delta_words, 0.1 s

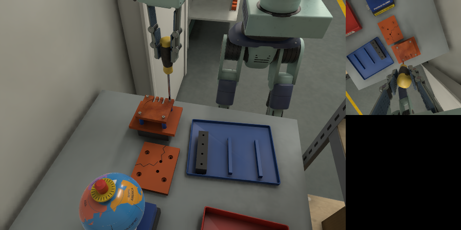R -27 319 497, 0 100 -1, -92 0 39, 32. Base. Camera 589, -2 75 66, 100 3 0

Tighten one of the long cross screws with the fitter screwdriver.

R left 1 down 4 away 1 cw 26 close 9 B500500500
